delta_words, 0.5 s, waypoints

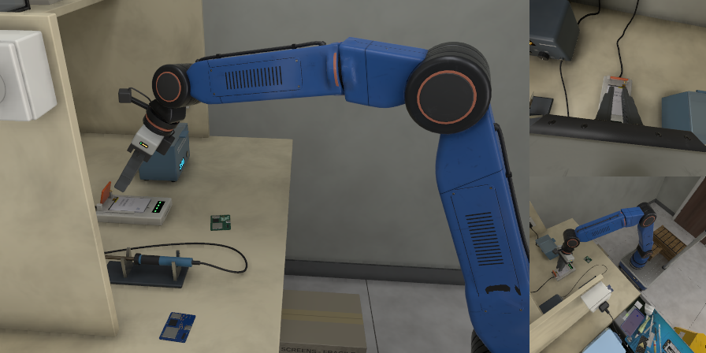R -311 505 894, -55 84 6, 9 -1 100, 18. Camera 588, 0 48 88, 100 -1 0

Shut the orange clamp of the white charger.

R left 52 up 4 away 5 tipaway 0 close 1
